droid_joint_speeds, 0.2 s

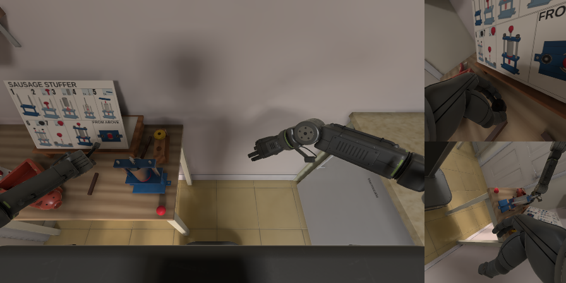R joints 46 57 -75 102 90 -45 -85, 450 -181 193, 37 2 -93, -31 95 -10, 60, tips 13 3 104, 20 75 106, 5 76 105, -9 34 55, -18 33 50. L joints 15 60 -49 81 10 -54 122, 462 505 105, 26 -3 -97, -33 -94 -6, 21, tips 12 -21 104, 19 -55 105, 5 -55 106, -9 -36 47, -18 -35 43. Torso joints 934. Base. Head 0 57. Camera 123 1 790, 54 0 -84, 0 -100 0

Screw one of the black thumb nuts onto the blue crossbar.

[0.00, -0.01, 0.00, -0.01, 0.00, 0.00, 0.00, 0.25, 0.000, 0.000, 0.000, 0.000, 0.000, 0.000, 0.000, 0.000, 0.000, 0.000, 0.000, 0.000, 0.000, 0.000, 0.000, -0.28, 0.56, -0.04, 0.86, -0.15, -0.02, -0.08, 0.92, 0.000, 0.000, 0.000, 0.000, 0.000, 0.000, 0.000, 0.000, 0.000, 0.000, 0.000, 0.000, 0.000, 0.000, 0.000, 0.000, 0.000, 0.000, 0.00, 0.00, 0.00]
